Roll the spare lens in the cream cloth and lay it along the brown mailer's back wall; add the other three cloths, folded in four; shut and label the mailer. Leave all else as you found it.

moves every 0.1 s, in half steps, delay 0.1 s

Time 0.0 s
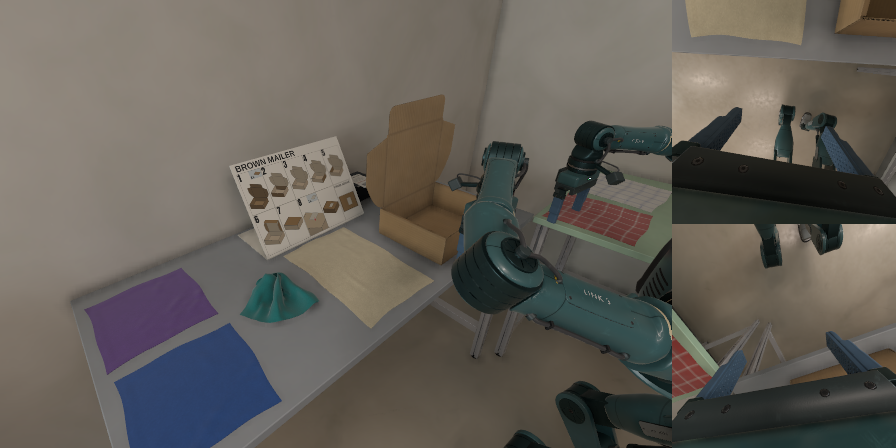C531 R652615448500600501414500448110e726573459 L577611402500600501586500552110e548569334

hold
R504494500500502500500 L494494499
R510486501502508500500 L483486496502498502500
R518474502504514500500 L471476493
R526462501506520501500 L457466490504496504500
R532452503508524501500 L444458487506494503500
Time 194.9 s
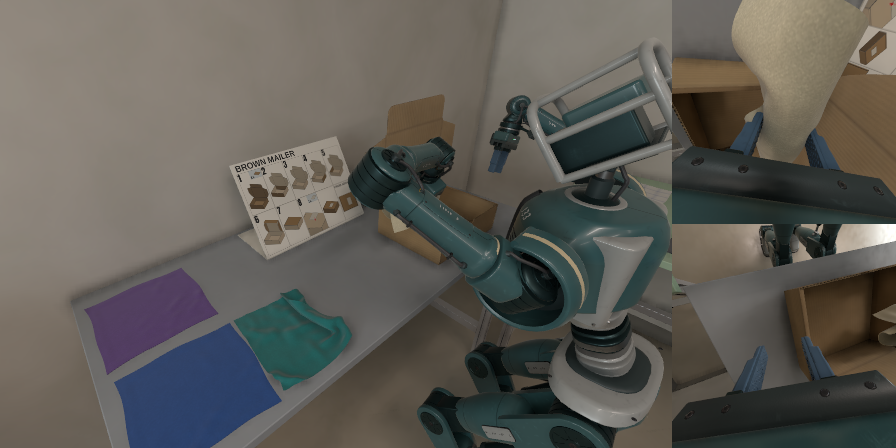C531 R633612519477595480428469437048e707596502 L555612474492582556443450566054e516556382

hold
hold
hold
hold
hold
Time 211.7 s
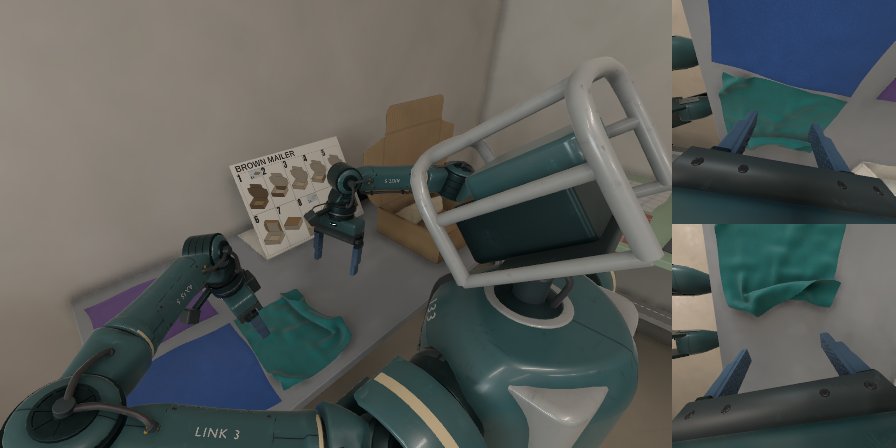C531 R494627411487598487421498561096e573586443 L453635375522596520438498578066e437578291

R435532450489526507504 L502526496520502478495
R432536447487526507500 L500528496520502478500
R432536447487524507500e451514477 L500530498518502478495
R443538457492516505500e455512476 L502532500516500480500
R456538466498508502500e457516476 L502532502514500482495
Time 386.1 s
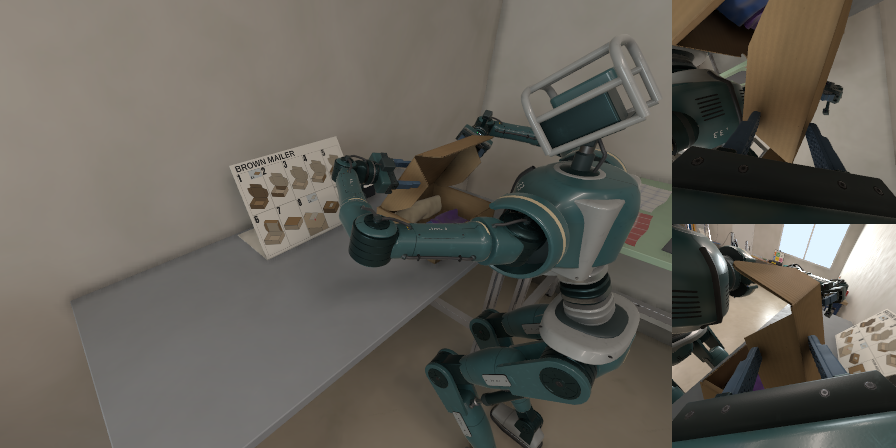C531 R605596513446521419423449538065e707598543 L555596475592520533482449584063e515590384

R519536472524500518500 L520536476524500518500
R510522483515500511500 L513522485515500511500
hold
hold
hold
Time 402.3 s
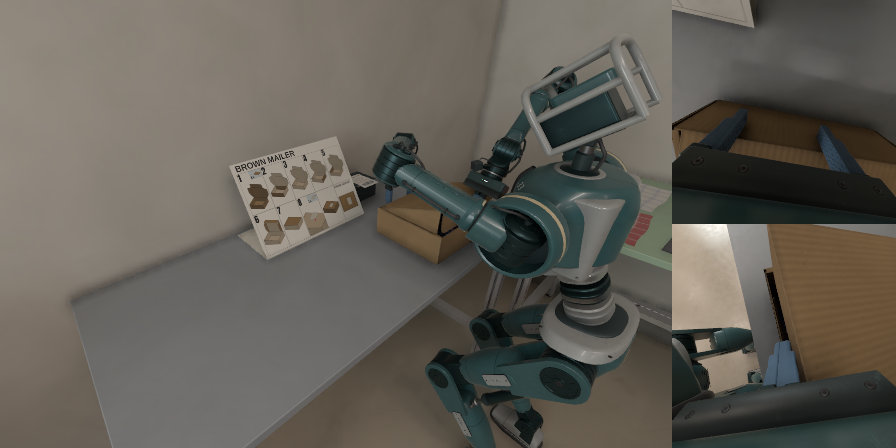C531 R596628467457587475439493579000e669546527 L553638516500600501578499562096e533575443

R503500492478500486500
R503498494479500488500 L502502500
R502500496487500493500 L500492502
L496478504
L494460505496502498500
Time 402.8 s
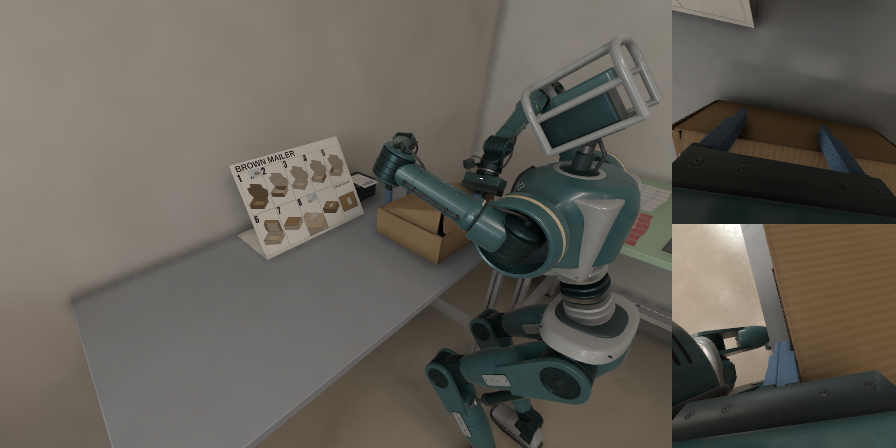C531 R597627465467586462440512579000e668555534 L553638516500600500578500562096e533574443

L494446503491502495496
L496434496489500493500
L499432486487500491496e516474502
L511448465485500489500
L524464443485500487496
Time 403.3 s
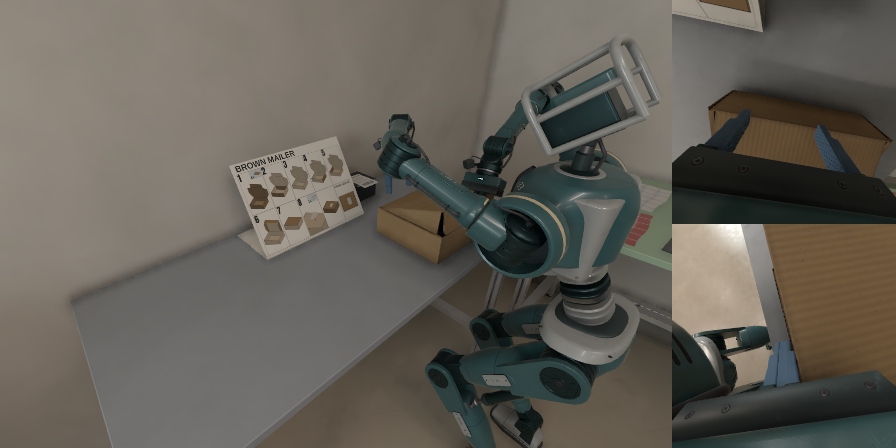C531 R597627465467586461440512579000e668555534 L552623515506600493579500561088e537570445

L529476431482500486500
L533482424482500486496
L533486424483500488500
L533490426485500489500e482490466
L530508441489500493500
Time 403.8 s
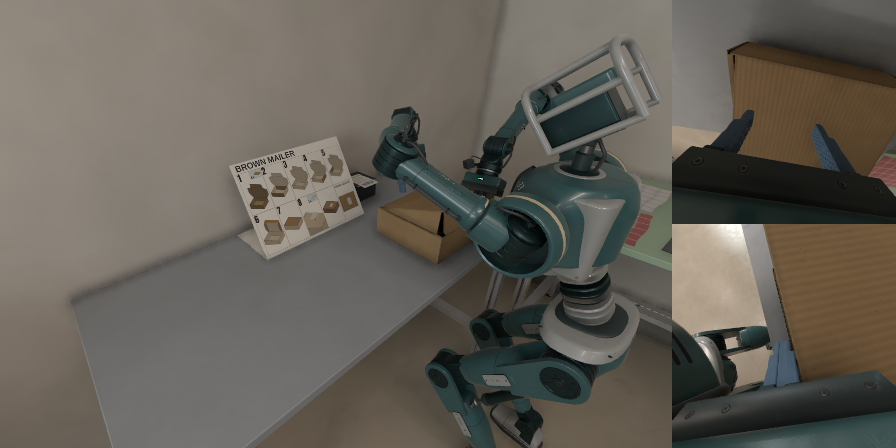C531 R597627465467586461440512579000e668555534 L560615496518596478579500561080e531567436

L525524453
L519526468
L512520479
L507512489
hold
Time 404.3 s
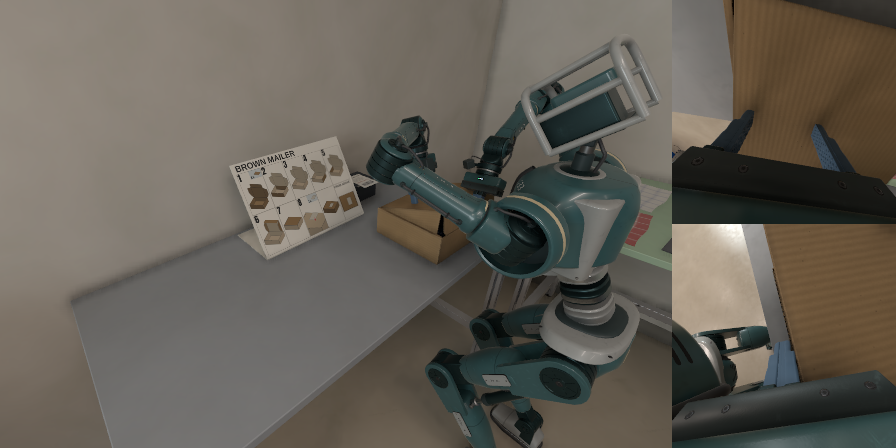C531 R597627465467586461440512579000e668555534 L567620485521594474579500561080e528567429

L500500500
hold
R500498500
R502488502 L500502500
R504476504 L500504500
R511464507 L500504500502500502500
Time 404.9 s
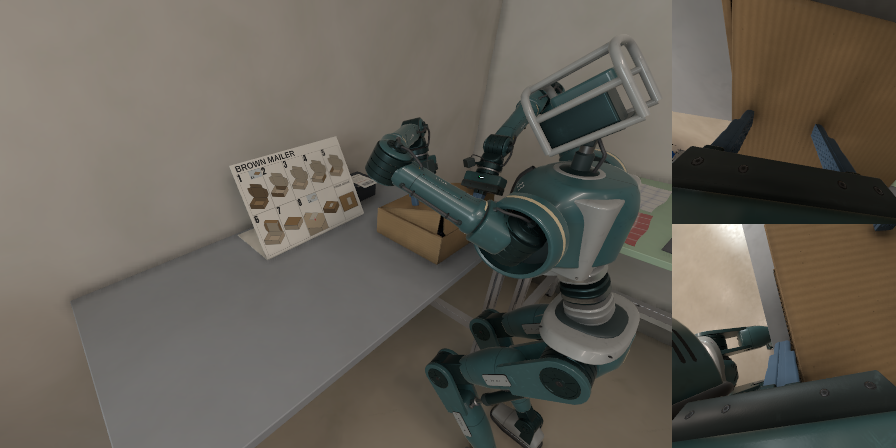C531 R598625465467586461440513579000e669555534 L567620484521594473579500561080e527568429

R516454515 L500504500
R523454530502500498500e551504505 L502504498502500502500
R529460547504500496500 L502506498502500502500
R534466559504500496500 L502510498502500504500
R537472565506498495500 L502512498505500506500
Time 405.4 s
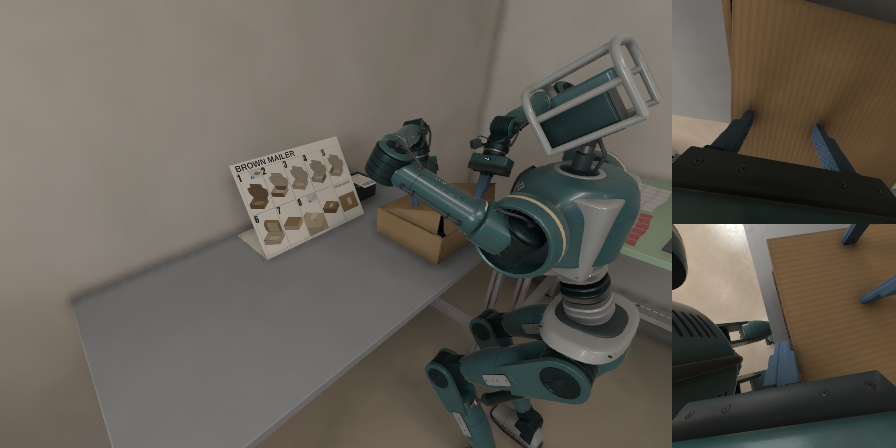C531 R604614474468587463440512579000e681557536 L567621484519595476579499561080e527568428

R535472569 L502512496505500506500
R535472567506500495500 L502514496505500506500
R535474567508500495500e550516495 L500512496505500506500
R535472567508500495500e548514493 L500512496505502506500
R535474567506500495500e540518496 L500512496505502508500
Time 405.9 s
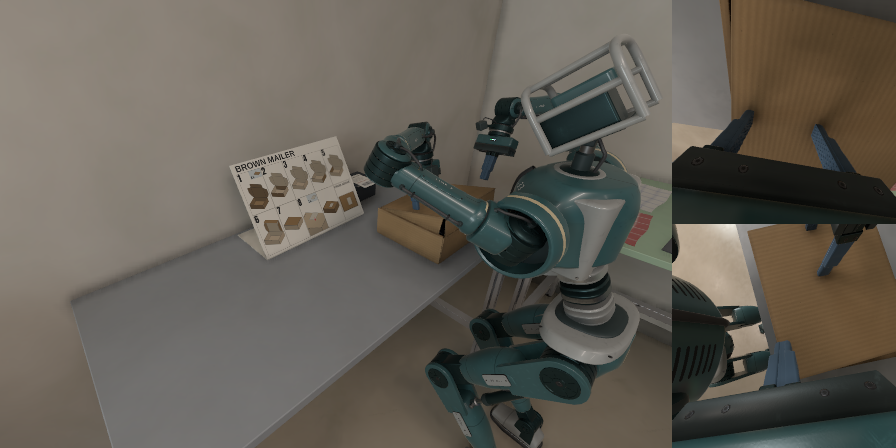C531 R613606492471590467440510579000e698564538 L568624484515597483579499562080e526567426

R533476569506500495500e536518496 L500512498507500507500
R529480571506500497500e532520497 L500512498507500505500
R528486576508500499500e530522497 L500512498507500505500
R524494576508498501500e526522497 L500512498505500506500
R520498576506498503500e524522498 L500510498505500506500
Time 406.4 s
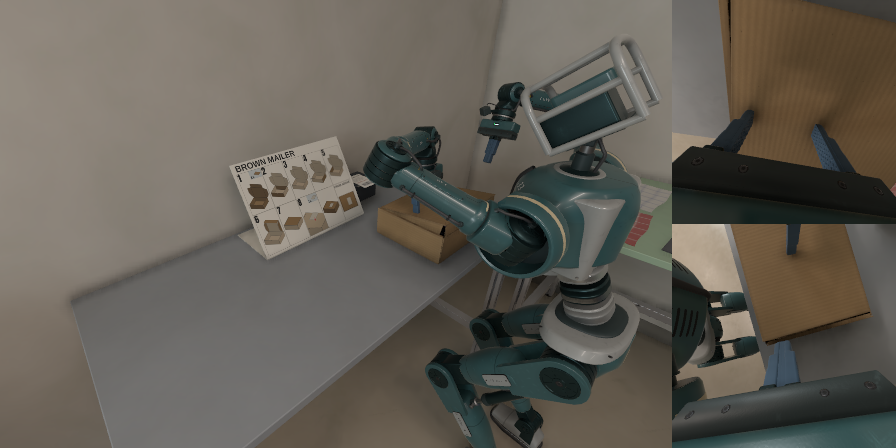C531 R622600512472592472440506579000e708570537 L568626483509599489579499561080e526567424

R517500571506500503500 L500510498505500506500
R516500561506502503500 L500510498504500504500
R513500547504500504500 L498508498502500504500
R507500531504500502500 L500508500502500504500
R504500516 L500508500e502494500
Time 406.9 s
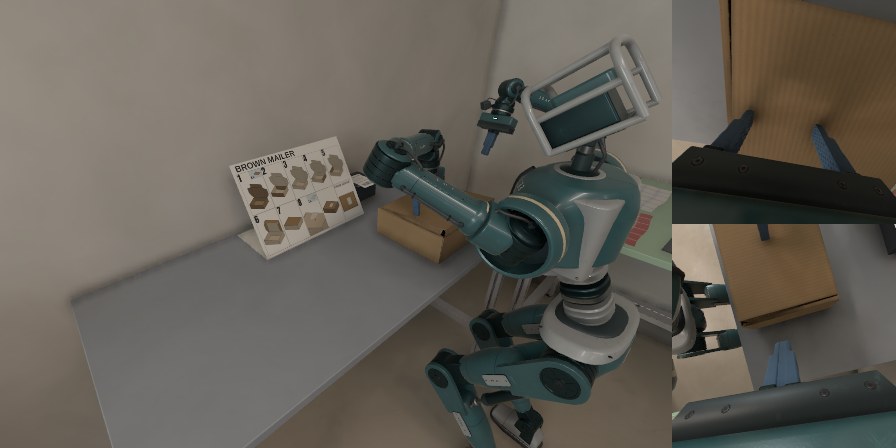C531 R626600528469592476439501579000e713575536 L568628483505600494579500561080e526566423

R500500504 L500506500502500502500
hold
hold
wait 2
L498504500500500502500
L498508502502500502500
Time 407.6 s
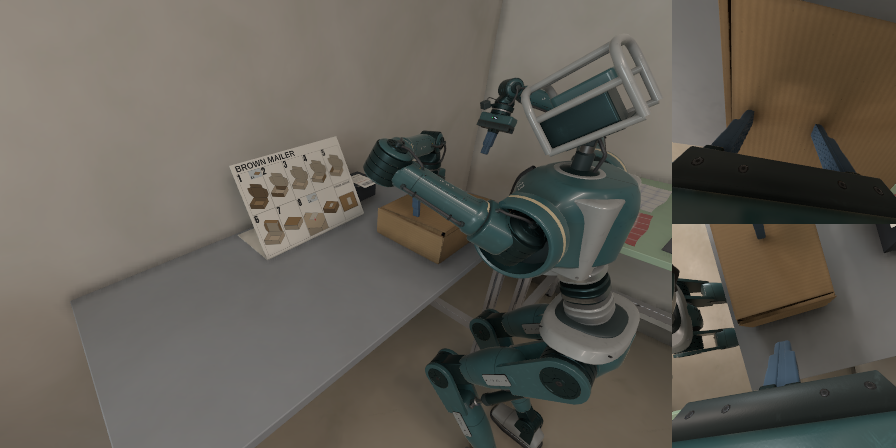C531 R626600530469592477439500579000e714576536 L568629483504600495579500561079e526565423

L498508502502500502500
L498508500502500504500
L498508500504500504500
L500508500
L500506500502500502500
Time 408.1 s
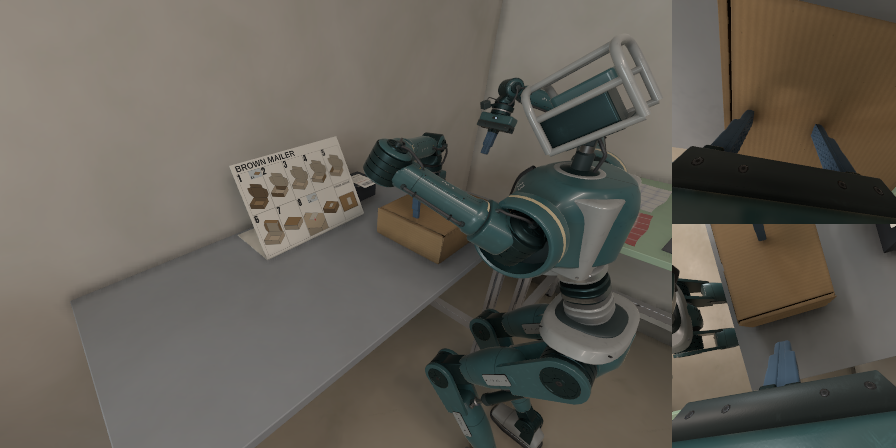C531 R626599530469592477439500580000e714576536 L568630483502600498579500561079e525565422

hold
hold
L500504500500500502500
L500506500502500502500
hold
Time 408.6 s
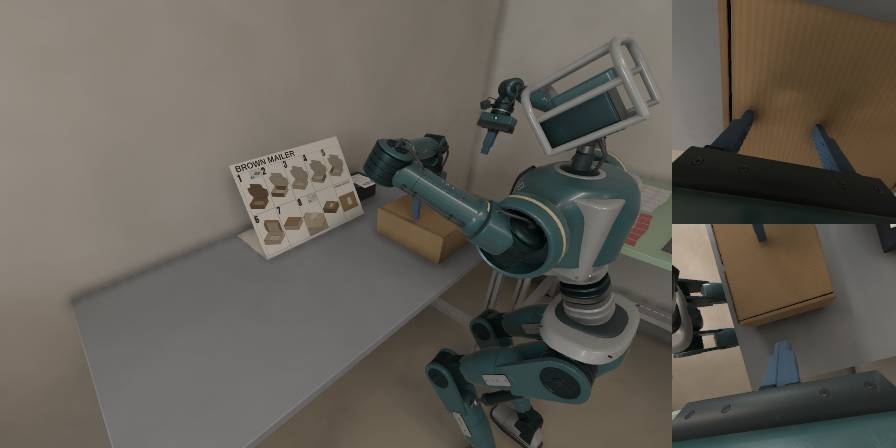C531 R626599530469592477439500580000e713576536 L568631483500600500579500561080e526565422

L498506500
hold
hold
hold
L498492500500500500497
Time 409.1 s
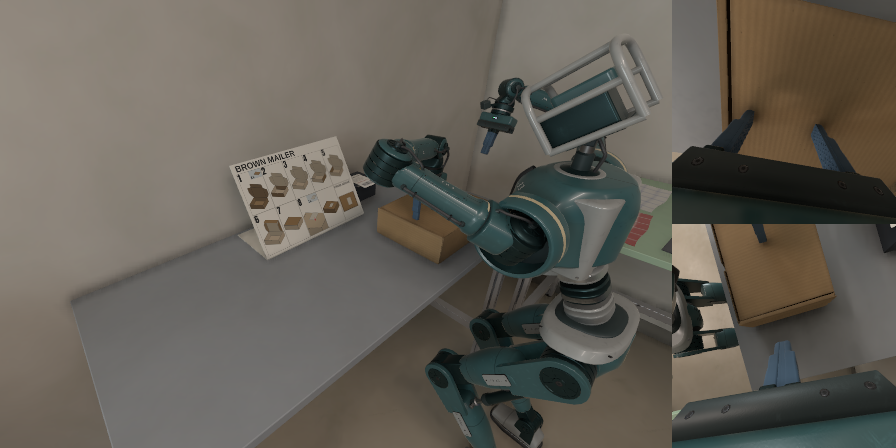C531 R626599530469592477439500580000e714576536 L568632483500600500579500561079e525565422

L498480500
L498466502500500500495
L492458501498500498500
L474458497498500498495
L457466492496500496500e493494471
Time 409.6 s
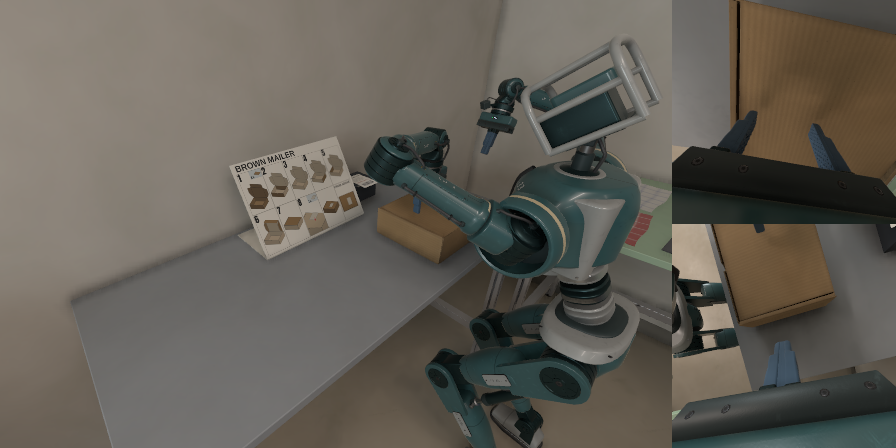C531 R626599530469592477439500580000e713576536 L567625483500600500579500561071e526563421

L447472489496500496495
L441476490496500496500
L437478488494500497495
L437478488494500497500
L437478488494500497495
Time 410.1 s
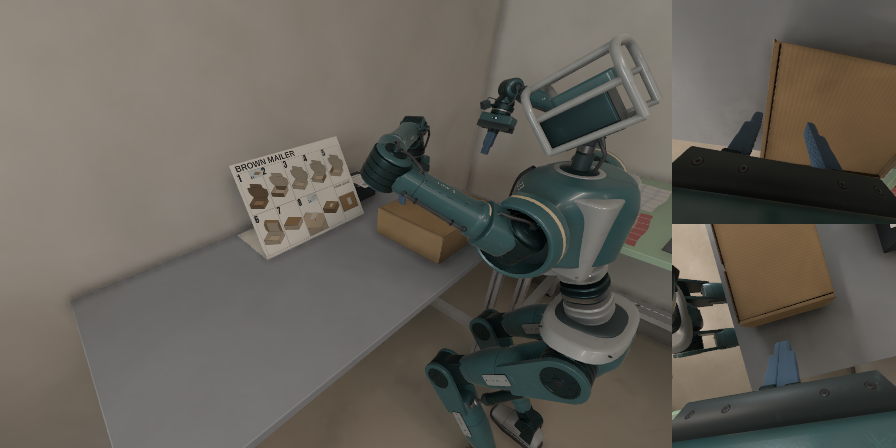C531 R626599530469592477439500580000e714576536 L552617480504600495579500561056e523564413

L438478488494500497500
L443480490494500497495
L451484491496500496500e499498492
L463488494
L476490496498500500500
